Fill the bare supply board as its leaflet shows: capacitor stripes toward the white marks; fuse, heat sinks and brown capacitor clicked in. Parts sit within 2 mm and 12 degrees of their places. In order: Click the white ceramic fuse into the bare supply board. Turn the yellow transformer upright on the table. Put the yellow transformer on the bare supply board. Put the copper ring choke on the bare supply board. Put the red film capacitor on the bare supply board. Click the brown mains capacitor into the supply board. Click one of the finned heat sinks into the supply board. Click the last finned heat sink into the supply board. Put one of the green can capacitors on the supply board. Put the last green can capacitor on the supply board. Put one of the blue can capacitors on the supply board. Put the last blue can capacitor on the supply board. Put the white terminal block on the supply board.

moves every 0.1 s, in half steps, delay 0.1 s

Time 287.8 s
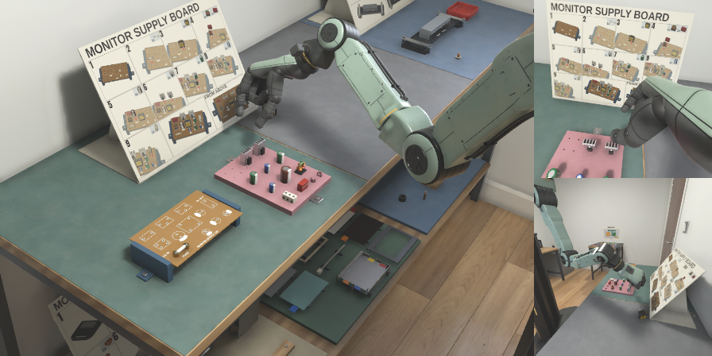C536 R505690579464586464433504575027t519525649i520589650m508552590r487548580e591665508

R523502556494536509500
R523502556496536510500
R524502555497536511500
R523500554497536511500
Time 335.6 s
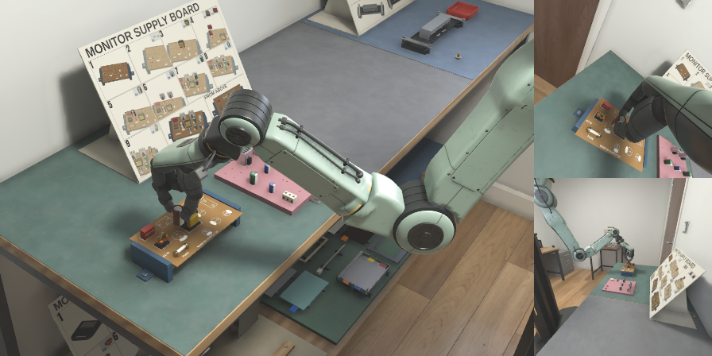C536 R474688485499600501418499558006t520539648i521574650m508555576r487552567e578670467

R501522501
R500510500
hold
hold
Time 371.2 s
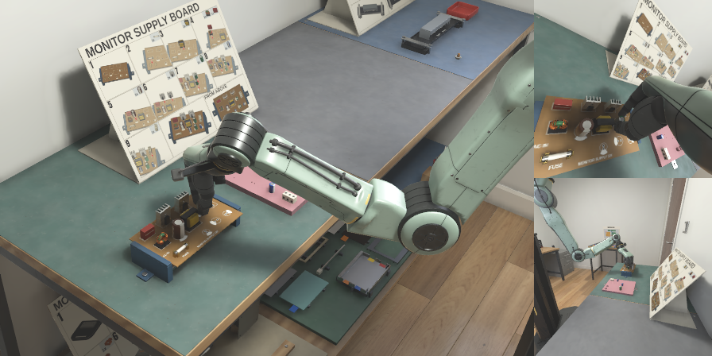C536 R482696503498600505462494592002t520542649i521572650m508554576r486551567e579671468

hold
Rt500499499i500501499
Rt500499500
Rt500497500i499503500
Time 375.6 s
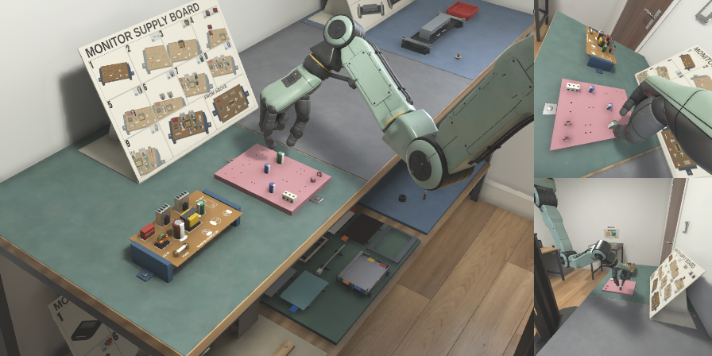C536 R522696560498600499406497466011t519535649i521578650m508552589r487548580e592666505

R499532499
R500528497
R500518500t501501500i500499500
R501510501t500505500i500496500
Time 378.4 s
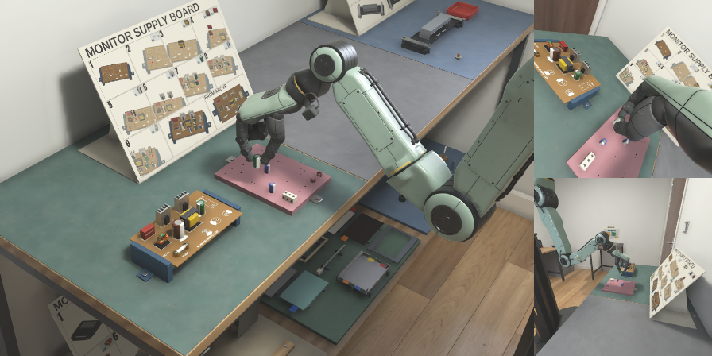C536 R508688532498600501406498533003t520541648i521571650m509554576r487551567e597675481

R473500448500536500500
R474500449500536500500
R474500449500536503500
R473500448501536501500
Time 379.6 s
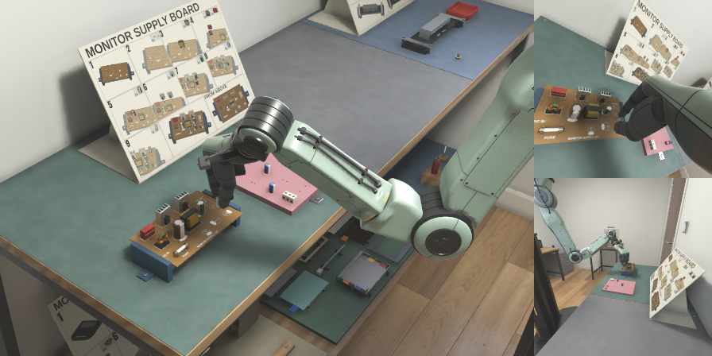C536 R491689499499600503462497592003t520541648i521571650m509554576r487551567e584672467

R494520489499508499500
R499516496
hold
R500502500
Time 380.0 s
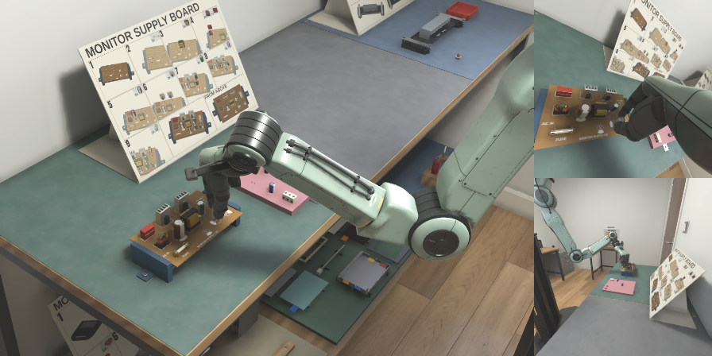C536 R490693497499600503465497594003t520541648i521571650m509554576r487551567e583672466

R500500500500502500500
hold
hold
R500502500504500501500
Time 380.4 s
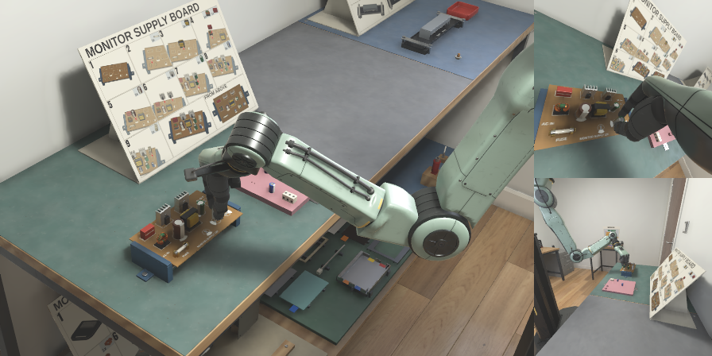C536 R490693497499600503466497594003t520541648i521571650m509554576r487551567e583672466

R500504500507500501500
R501506501
R501508504
R500506503
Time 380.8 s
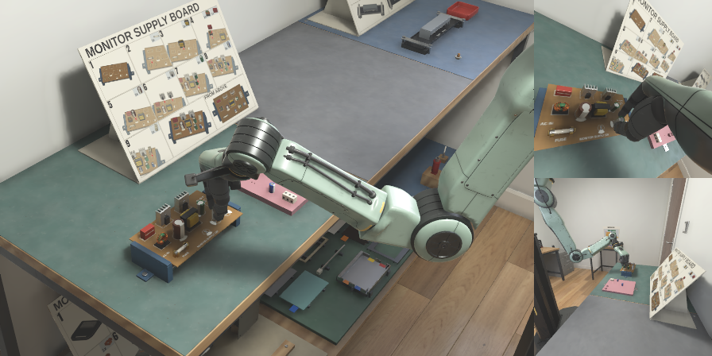C536 R490694497499600506466494594003t520541648i521571650m509554576r487551567e584673466

R500504500
hold
hold
hold
R500506500
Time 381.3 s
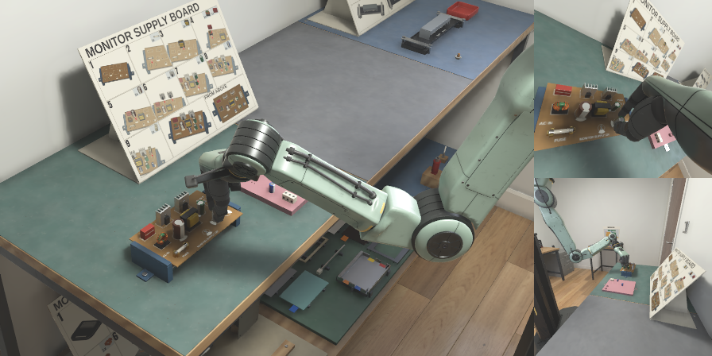C536 R490695497499600506466494594003t520541648i521571650m509554576r487551567e584673466

R500510500t500506498i501494498
Rt500502500i500498500
Rt500499500i500501500
R500500500
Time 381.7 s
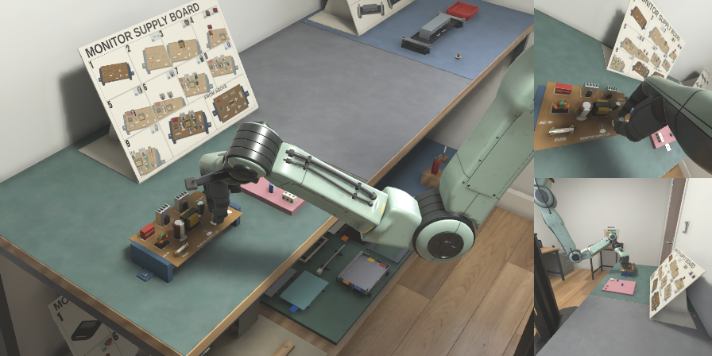C536 R490696497499600506466494594004t519540649i521572651m509554576r487551567e585673466

Rt500499500i500501500
Rt501499500i500501500
Rt500497500i499503500
Rt500496500i499503500
Rt500497500i500503500m500500502r500499502
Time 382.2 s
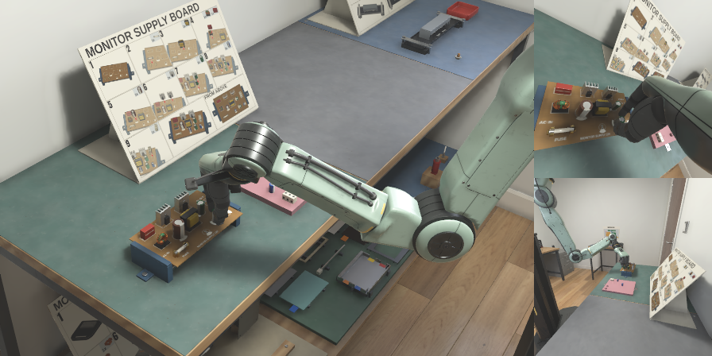C536 R490696497499600506466494594007t519538649i521574651m509554576r487551567e585673466

Rm500499506r500499506
R500496500m500499505r500498509
R500490500m499499508r500498508
R500480500t500501500i500499499m499500505r500499506
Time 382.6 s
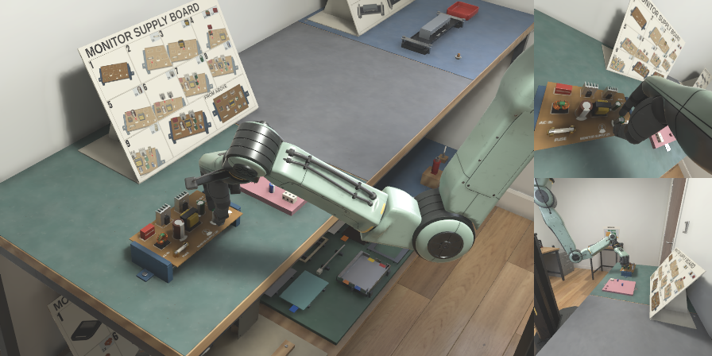C536 R490695497499600506466494594010t519536649i521577651m508552582r487549576e584673466

R500466500m500501505
R501460504500496500500m500500503r500500502
R504466510500490500500m500500503
R509476517500484500500r500500501
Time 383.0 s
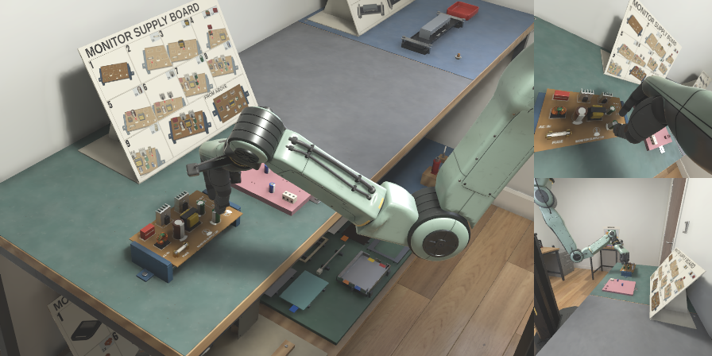C536 R490687498498600506463494593009t520537649i521576650m508552587r487548579e583672466

R514488525500476500500m500500502
R517496534500470500500
R517500537500466500500
R519500538499464501500
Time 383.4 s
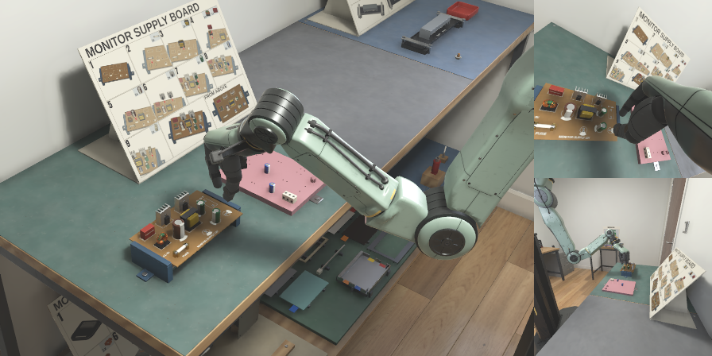C536 R493686504498600505446494584009t520537649i521576650m508552589r487548580e587673468

R519502538499464501500
R519502538500466500500
R519500538500466500500
R520500539500464500500
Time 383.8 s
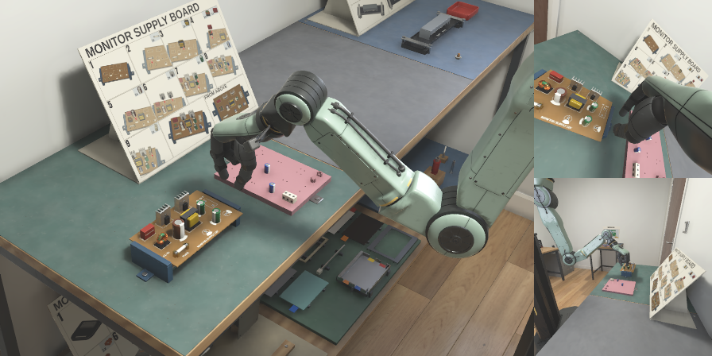C536 R498686513497600503423495564009t519537649i521576650m508552589r487548580e595675472

R520500539500464500500
R519500538500464500500
R519500538500464500500
R517500540499466499500
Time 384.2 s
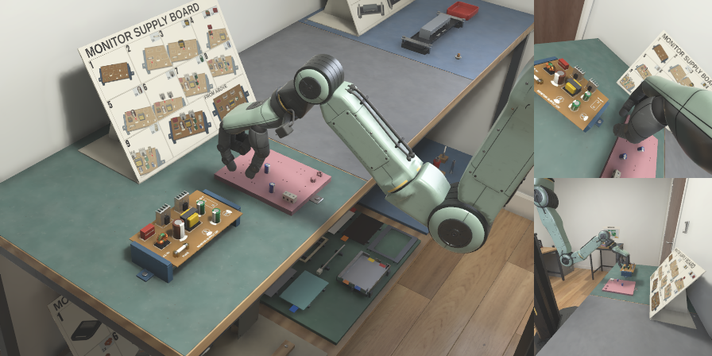C536 R502686522496600502408495540009t519537649i521576650m508552589r487548580e597675476

R517500540499466499500
R519500538500464500500
R520498539500464500500
R520498539499464499500
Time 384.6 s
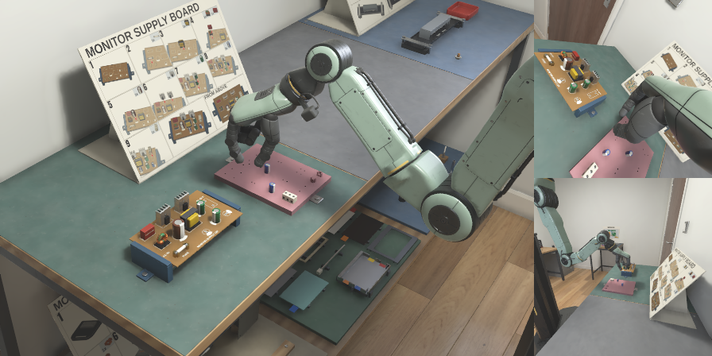C536 R505686529496600501402496517009t519537649i521576650m508552589r487548580e596674481

R517500540499464499500
R517502540499466499500
R519502538500466500500
R519506538500464500500
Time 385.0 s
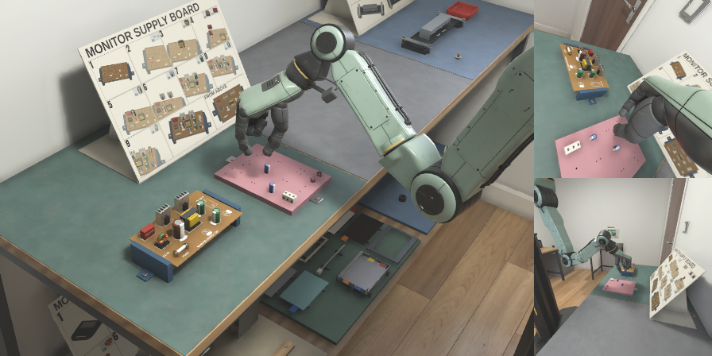C536 R509686538496600500401496490009t519537649i521576650m508552589r487548580e592672490

R519516538500464500500
R517528537499466499500
R514538531500472497500
R511538525501478499500
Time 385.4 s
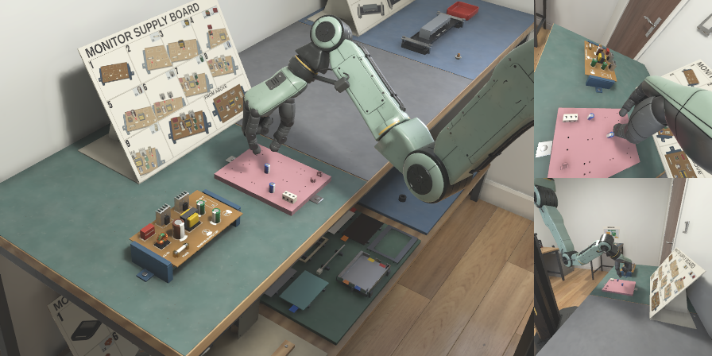C536 R513691546497600498407496464009t519537649i521576650m508552589r487548580e590668499

R510528516501486499500
R506514508500492500500
R500504503500496500500
hold
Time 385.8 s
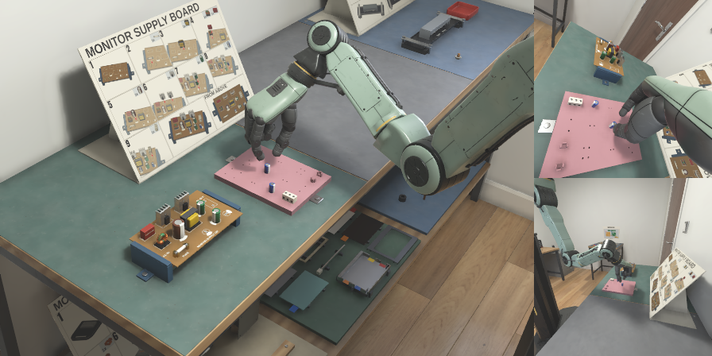C536 R515696549497600498411497454009t519537649i521576650m508552589r487548580e589666503

hold
R501500499
hold
hold
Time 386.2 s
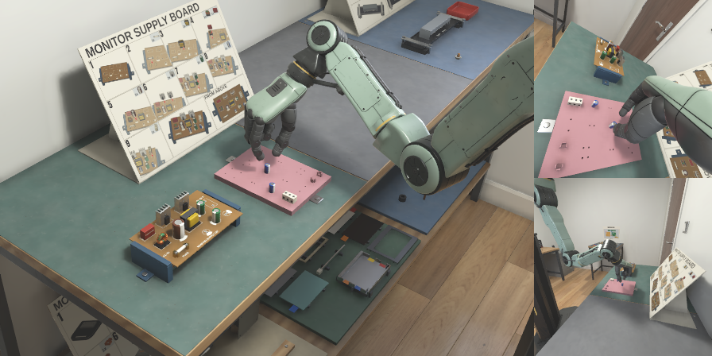C536 R515696549497600498411497455009t519537649i521576650m508552589r487548580e589667503

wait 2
R501506499
R500514500
R500526500
R500532500
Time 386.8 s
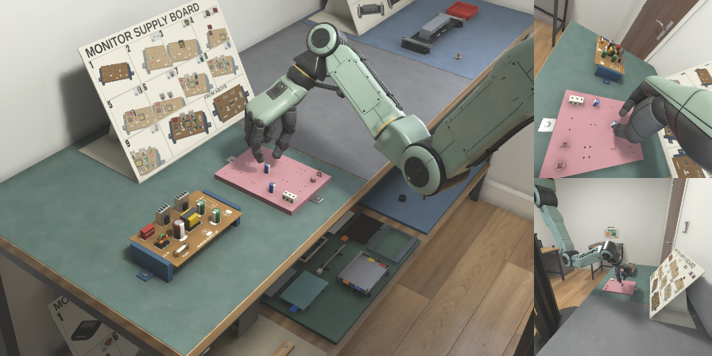C536 R515698549497600498411497455009t519537649i521576650m508552589r487548580e589667502

R500528500
R500518500t500501500
R500510500t500505500i500497500
R500506500
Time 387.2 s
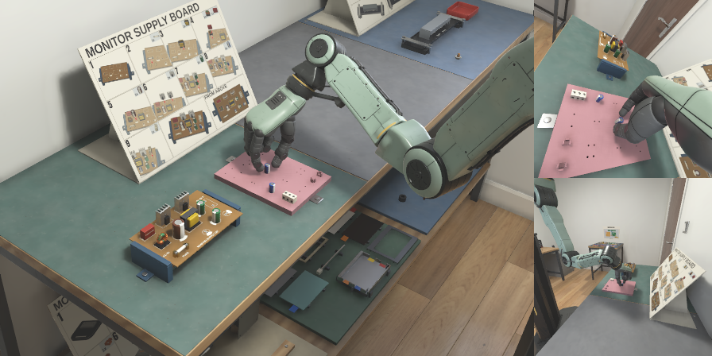C536 R515704549497600498411497455007t520538649i521575650m508552589r487548580e590668501

Rt500504500
Rt500504500i500497500
Rt500504500i500497500
Rt500504500i500497500
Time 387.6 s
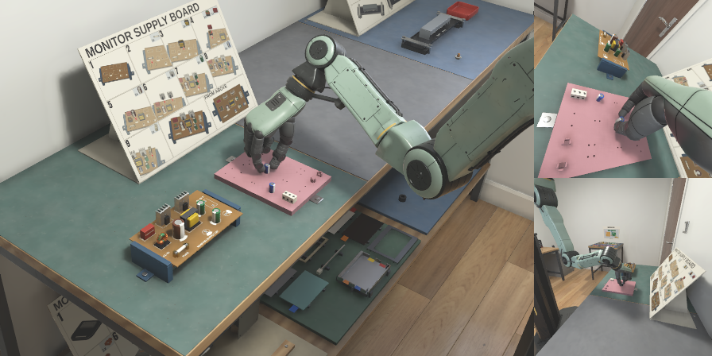C536 R515704549497600498411497455001t520543649i521572650m508552589r487548580e590668501

Rt500501499i500499499
Rt501505498i501495498m500500498r500500498
R500498500t501506498i501494498m500500496r500500496
R500492500
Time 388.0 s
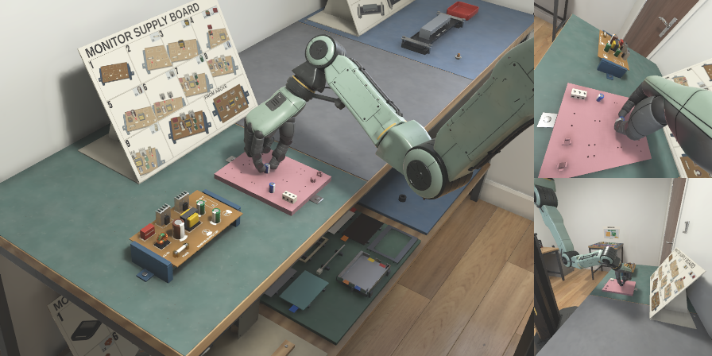C536 R515704549497600498411497455000t520544648i521571649m508553587r487549578e590668501

R500482500m500500496r500500496
R500468497t500506498m500500496r500500497
R496454493m500500496r500500497
R489442477m500500496r500501497
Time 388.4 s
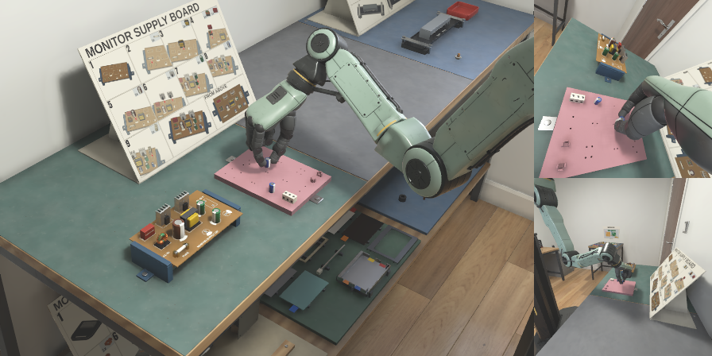C536 R515697549497600499411497455000t520544648i521571649m508553582r487549573e589667502

R480438461
R470446437m500500496r500501497
R461458420
R457476410m500501497r500501497
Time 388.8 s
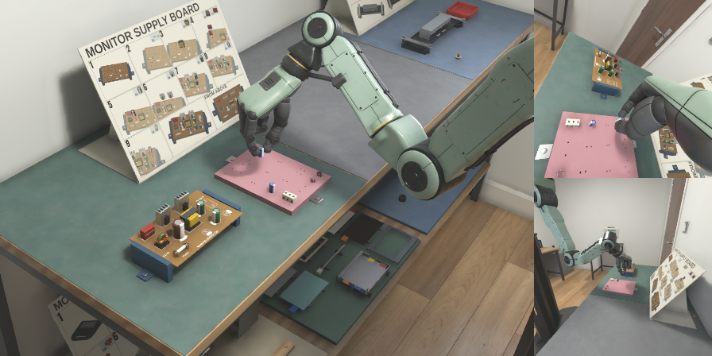C536 R508685536497600499411497455000t519544648i521571650m508553578r487550570e586668498

R456490405
R454498404
R453498405t501506499m500500499r500501499
R456500405
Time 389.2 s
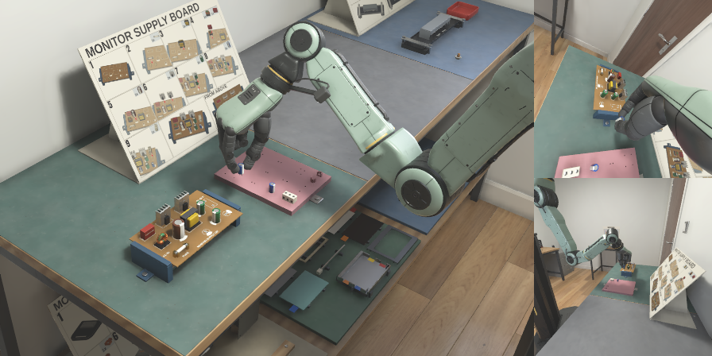C536 R498684515498600499411498455000t519544648i521571650m508554576r487551568e584670489

R456500405
R459500411
R461502420
R470510439
